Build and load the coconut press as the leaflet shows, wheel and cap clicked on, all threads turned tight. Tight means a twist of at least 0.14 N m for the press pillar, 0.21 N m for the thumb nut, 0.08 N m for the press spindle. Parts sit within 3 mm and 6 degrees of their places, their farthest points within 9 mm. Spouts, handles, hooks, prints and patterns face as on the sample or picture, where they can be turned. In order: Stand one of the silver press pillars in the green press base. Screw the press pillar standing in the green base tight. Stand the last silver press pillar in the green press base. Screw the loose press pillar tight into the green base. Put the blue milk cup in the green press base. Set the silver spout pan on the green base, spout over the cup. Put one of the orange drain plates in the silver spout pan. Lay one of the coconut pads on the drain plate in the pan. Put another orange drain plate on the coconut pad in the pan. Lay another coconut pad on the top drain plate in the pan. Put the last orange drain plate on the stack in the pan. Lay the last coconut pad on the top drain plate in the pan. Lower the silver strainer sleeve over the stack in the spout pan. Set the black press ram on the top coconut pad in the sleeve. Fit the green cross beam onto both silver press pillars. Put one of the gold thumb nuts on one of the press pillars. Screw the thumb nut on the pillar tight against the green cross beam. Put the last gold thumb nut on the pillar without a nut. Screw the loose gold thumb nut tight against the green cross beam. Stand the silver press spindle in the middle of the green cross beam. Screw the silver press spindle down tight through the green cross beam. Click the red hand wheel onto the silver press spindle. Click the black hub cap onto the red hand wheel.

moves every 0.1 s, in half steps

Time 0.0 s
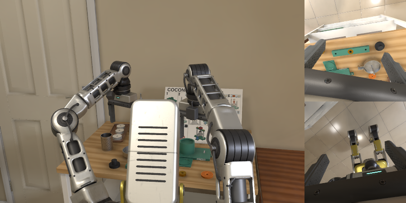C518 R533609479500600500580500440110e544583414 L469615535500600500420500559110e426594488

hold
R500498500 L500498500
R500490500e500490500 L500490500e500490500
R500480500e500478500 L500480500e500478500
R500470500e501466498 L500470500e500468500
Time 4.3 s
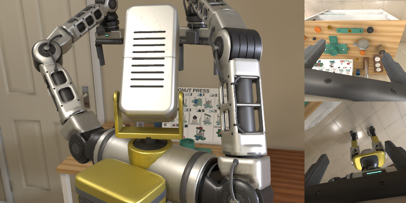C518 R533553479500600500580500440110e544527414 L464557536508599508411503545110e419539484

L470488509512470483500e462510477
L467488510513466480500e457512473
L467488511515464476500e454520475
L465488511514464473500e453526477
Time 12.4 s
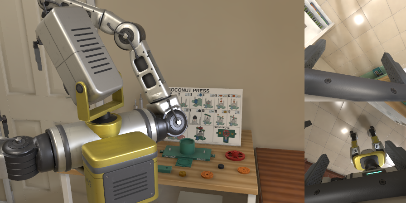C518 R417553517500600500587500548110e481526501 L353615499500600500413500451110e338585433

B563500500
B559500500
B553500500
B545500500
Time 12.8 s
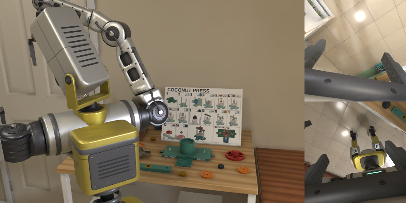C518 R404553541500600500587500548110e468526523 L340615523500600500413500451110e326585456

B536500500
B527500500
B517500500
B507500499
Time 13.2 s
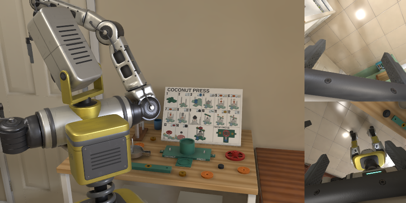C518 R397553552500600500587500548110e462526535 L334615534500600500413500451110e319585467

B501500496
B499500491
R500500500 B499500484
B500500477
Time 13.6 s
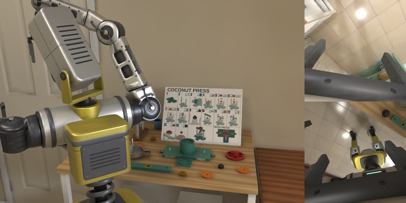C518 R400553552500600500589500546110e463526534 L336615536500600500411500454110e319585471

B501500471
R502500501 B501500465
L501500503 B500500459
B500500453
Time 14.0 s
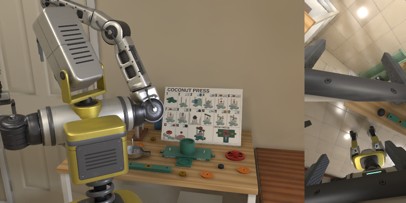C518 R407553557500600500593500537110e469526532 L342615548500600500407500463110e319585485

B500500447
B500500442
B500500438
B500500434
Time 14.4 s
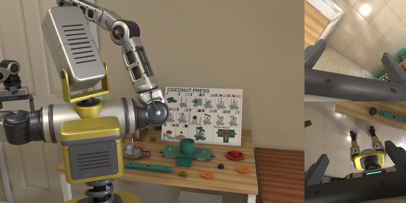C518 R421553563500600500598500520110e477526528 L355615566500600500402500480110e321585507

B500500430
R502500501 L502500501 B500500426
B500500423
B500500421
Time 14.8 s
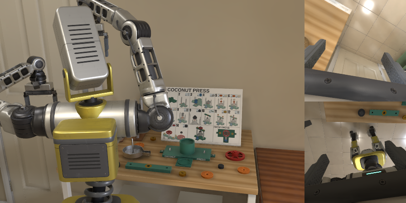C518 R440553568500600500600500497110e487526520 L376615585500600500400500502110e330585535

B500500419
B500500417
L500500500 B500500416
B500500416
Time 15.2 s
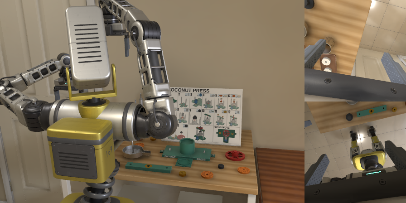C518 R461553567500600500596500472110e495526510 L404615599500600500404500527110e347585563

B500500417
B500500417
B500500418
B500500420
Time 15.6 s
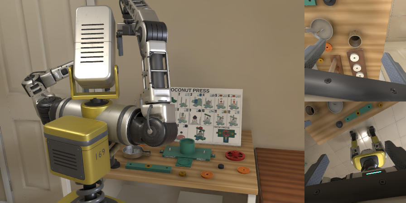C518 R482553561500600500586500449110e500526497 L435615607500600500414500551110e370585586

B500500422
B500500425
B500500428
B500500432
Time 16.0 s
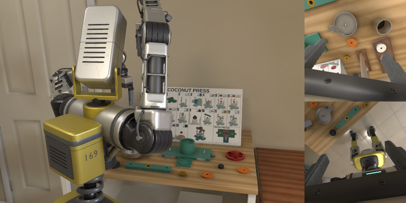C518 R499553551500600500572500431110e502526484 L464615606500600500428500569110e396585601

B500500436
B500500441
B500500446
L497500501 B500500451
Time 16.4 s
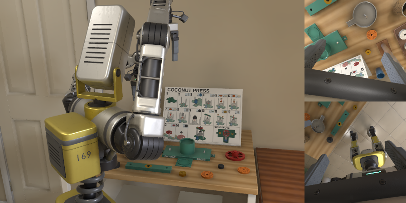C518 R511553540500600500558500419110e502526474 L486615601500600500442500581110e419585609

B500500457
R497500501 B500500463
B500500469
B500500475
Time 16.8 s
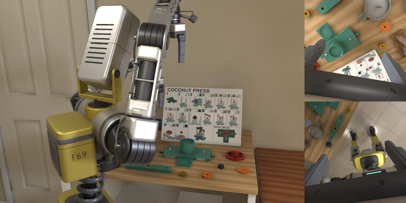C518 R517553532500600500548500412110e500526468 L500615596500600500452500588110e434585611

B500500481
B500500488
R499500502 L497500501 B500500494
hold
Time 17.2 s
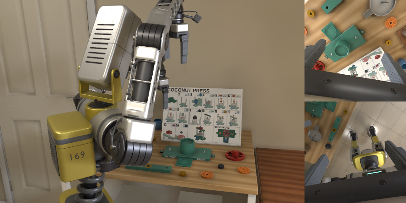C518 R519553530500600500544500410110e500526466 L504615594500600500455500590110e439585612

hold
hold
hold
R506514487
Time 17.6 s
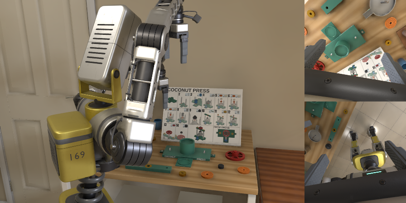C518 R519553530500600500544500410110e500526466 L504615594500600500455500590110e439585612

R511528474e522488455
R519546456500502500500e544490430
R528564440e560496413
R533578429500502500500e576510402
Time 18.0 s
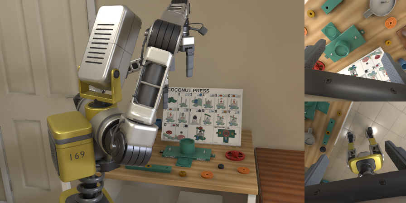C518 R524565519500600500543500410110e508524452 L504615594500600500455500590110e439585612

R534584423500502500500e588528403
R535586421500502500500e580538408
R535586421500502500500e568544414
R535586421e553544419
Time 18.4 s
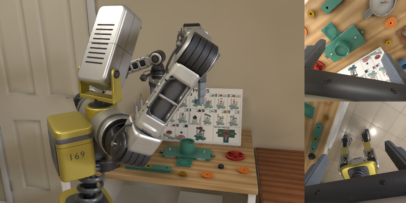C518 R532584502500600501542501409110e525532432 L504615594500600500455500590110e439585612

R535586419497502501500e536542422
R535586419497504501500e532548422
R535586421e536562422
R535586421500502500500
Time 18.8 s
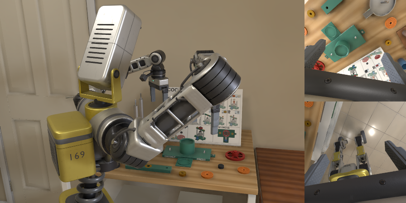C518 R540603485500600500540500408110e534543415 L504615594500600500455500590110e439585612

R535586421500502500500
R535584421e515580426
R534584423498502499500e510586428
R531578429e502586435
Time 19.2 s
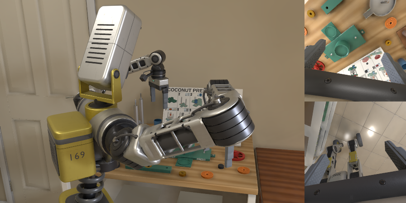C518 R548622468500600500539500408110e537561398 L504615594500600500455500590110e439585612

R527568438498502499500e496576446
R520550454e494560460
R513532471500502500500e493540475 L498500504500502500460
R506516485e496520489 L495500515499508502460
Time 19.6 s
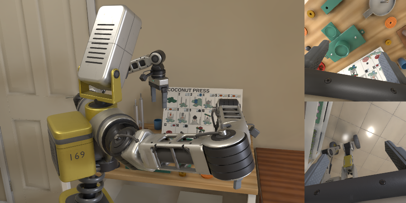C518 R552631459500600500538500407110e536574389 L504615595500600500457500590083e439585612

L490500533498516504460
L481500559497528507471
L473500580497540512500
L469500596499550513500e485494500
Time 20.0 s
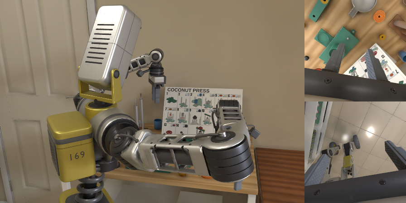C518 R552632459500600500538500407110e536575388 L499615609493600499480500598041e436586612

L466500607498554514500e486482498
L463498613500556515500e491474496
L464498615502558514500e497478497
L464498615504558515500e503486497
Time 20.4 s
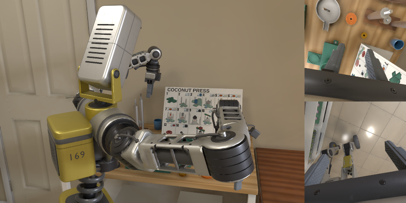C518 R552631459500600500538500407110e536575388 L491615633483599503522501598041e434582611

L464498615506558516500e510492498
L466498616510558513500e512490499
L468498617510558513500
L470498618512558512500
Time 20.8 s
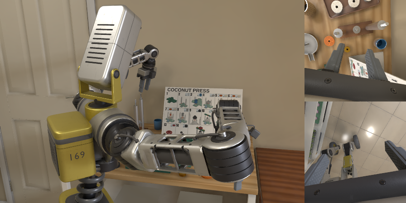C518 R552632459500600500538500407110e536575388 L483615658477596516561501580041e437580611

L471500616513556510500
L475506601513548510500
L482514580512538507500
L491524546507522503500
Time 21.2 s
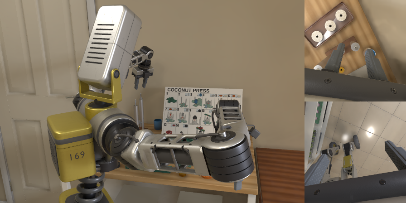C518 R552632459500600500538500407110e536575388 L478617678479593530582500557041e440580611

L499528517
L501520503
hold
L503500499500502500500
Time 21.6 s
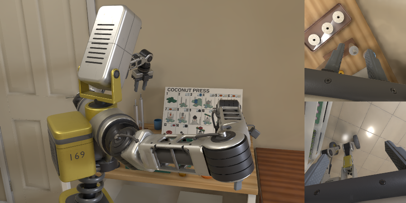C518 R552632459500600500538500407110e536575388 L478620679479593531583500555041e439582611

L503498499
L500500500500500500500
L500502500
L502514501
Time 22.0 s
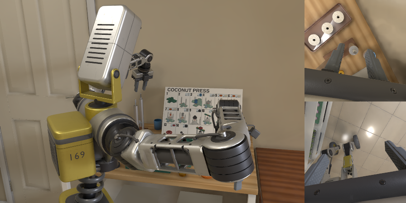C518 R552632459500600500538500407110e536575388 L478621679479593531584500555041e439582611

L503528499
L503544499
L502552501
L500556500
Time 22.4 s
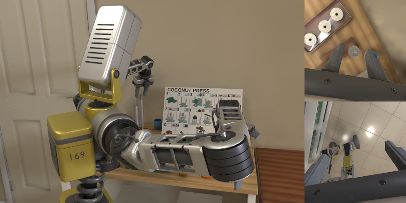C518 R552632459500600500538500407110e536575388 L478630679479593531584500555041e438585612

L500554500e493512501
L500544500
L500532500
L500518500
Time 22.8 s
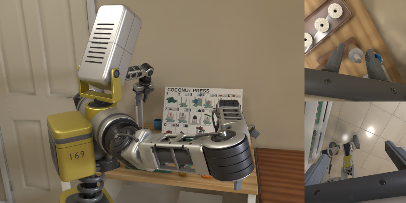C518 R552632459500600500538500407110e536575388 L478639679479593531584500555041e437588612

hold
hold
L500500500500500500473
hold
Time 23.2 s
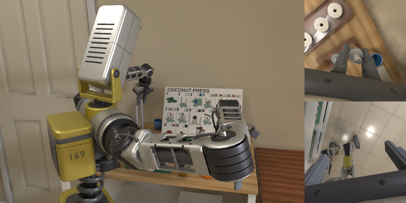C518 R552632459500600500538500407110e536575388 L478639679479593531584500555024e437588612

hold
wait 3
L500482500
L502462496
L511444479
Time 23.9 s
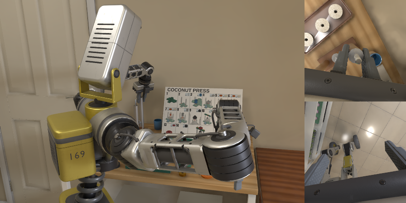C518 R552632459500600500538500407110e536575388 L478636678479593531583500555024e437587612

L525440454502504501500
L542456425500506500500
L552476403500506500500e486492498
L556486392500506500500e496492498
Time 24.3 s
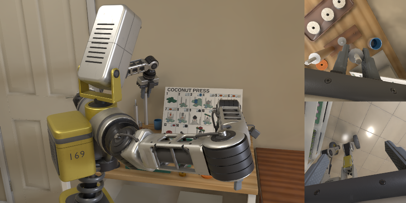C518 R552631459500600500538500407110e536575388 L487627664480593533586500552024e434584612

L560488389498506499500e510490498
L562488390498506499500e529486498
L565486393500506500500
L572486396500506500500
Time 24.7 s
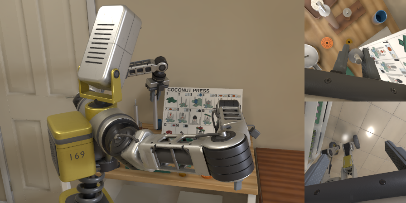C518 R552632459500600500538500407110e536575388 L500624640482593533588500548024e439582611

L578486401500506500500
L586488409500506500500
L594488417498508499500e591478472
L599488423498508499500e596472461
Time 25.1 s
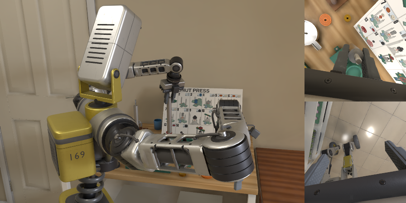C518 R552631459500600500538500407110e536575388 L519621620484593534590500543024e456578607

L601486429500506500500e599470449
L604486432500506500500e599476439
L606486433501508498500e599486430
L603492434501508498500e598496421
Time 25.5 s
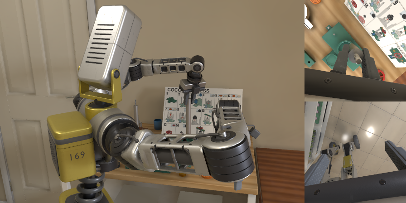C518 R552632459500600500538500407110e536575388 L542619605485593534592500539024e478573595

L597504438500506500500
L566540459500504500500
R500500500 L532574481
L507570499
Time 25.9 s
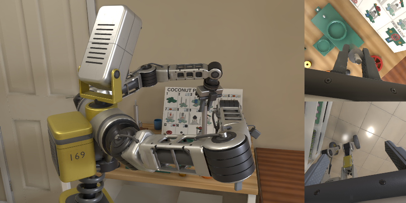C518 R552632458500600500538500407110e536575388 L557627596486593535593500536024e492579582

L500546500
L500522500
L500506500
hold
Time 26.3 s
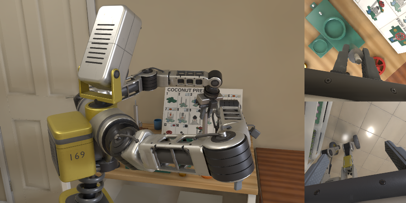C518 R552631459500600500538500407110e536575388 L557634596486593535593500536024e493582583

hold
hold
L498502499
L499508497
L501514498
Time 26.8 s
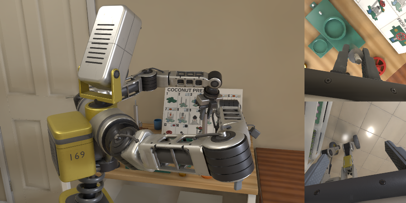C518 R552631459500600500538500407110e536575388 L557635596487593535593500536024e492582583

L500514500
L500514500
L500512500
hold
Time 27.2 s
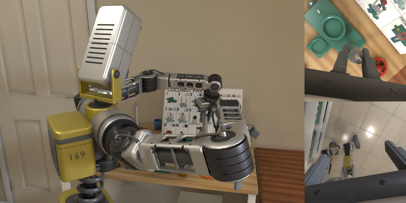C518 R552631459500600500538500407110e536575388 L557638596486593535593500536024e493584584

L498500499
hold
hold
L498502499500500500512
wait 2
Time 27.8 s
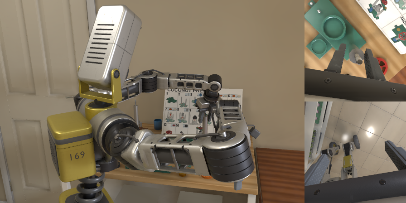C518 R552631459500600500538500407110e536575388 L557638596487593535593500536036e493584584

hold
L500498500496500498500
L501496498491500496500
L501498498484500493500
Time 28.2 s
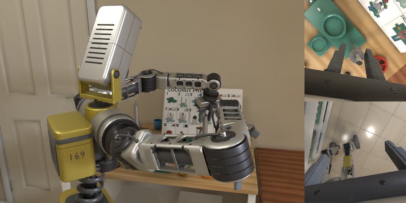C518 R552631459500600500538500407110e536575388 L557637595489595530593500536036e492584585

L501500498474500491500e480496522
L503502499468500488500
L503502497468500488500
L502504496472500490500
